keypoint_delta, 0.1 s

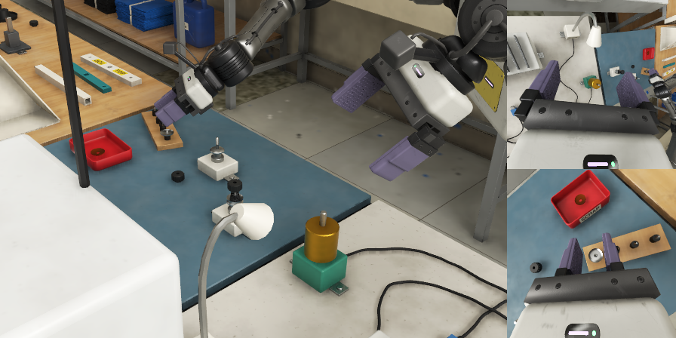R -180 613 1229, -80 58 -15, -18 0 98, 35. L 129 338 634, -68 73 4, -32 -34 89, 94. Base. Camera 1490, 1 52 85, 100 -1 0

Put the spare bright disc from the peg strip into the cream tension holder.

R500503500 L500500500 B500500500
